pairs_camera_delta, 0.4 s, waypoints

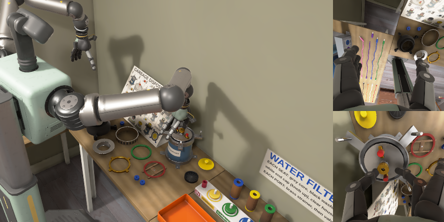R 65 90 1577, -8 78 62, -76 35 -55, 36, tips 0 -31 146, 23 103 129, 0 23 146, -23 102 130. L -441 -261 1706, -7 80 60, 76 43 -48, 126, tips 0 76 145, 23 -74 147, 0 -74 147, -23 -74 147. Base. Camera 1201, 7 -79 -60

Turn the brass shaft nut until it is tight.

R: position x=+17 y=+10 z=-9 rotation rx=-0.4 ry=+0.1 rz=+0.3 grip=-7 thumb thumb_x=+0 thumb_y=+8 thumb_z=-1 index index_x=+0 index_y=+0 index_z=+0 middle middle_x=+0 middle_y=+1 middle_z=+0 ring ring_x=+0 ring_y=+0 ring_z=+0 | L: position x=+1 y=+0 z=-1 | base forward=+0 left=+0 turn_left=-0.1
